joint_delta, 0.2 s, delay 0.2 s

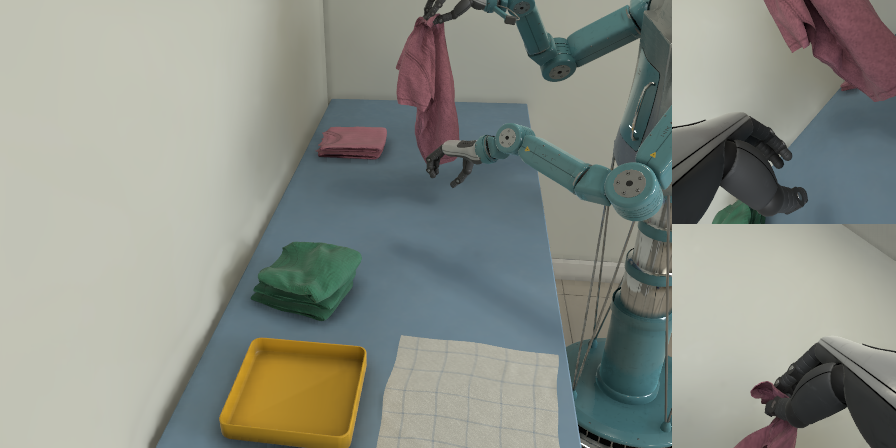R joints 53 13 -31 109 0 -62 31, 617 -80 530, 79 17 -59, 58 13 81, 1, tips 16 34 125, 22 51 126, 4 50 127. L joints 35 34 -47 99 20 -44 33, 559 128 201, 33 -18 -93, -87 33 -37, 37, tips 15 -21 124, 21 -73 125, 4 -73 125. Torso joints 432. Base. Camera 527 1619 966, 17 -84 -52, -98 -18 -4

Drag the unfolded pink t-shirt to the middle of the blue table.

R541500467361486608544499t504537482i496474487m501485490 L500500500499500501500500i500500499m500500500
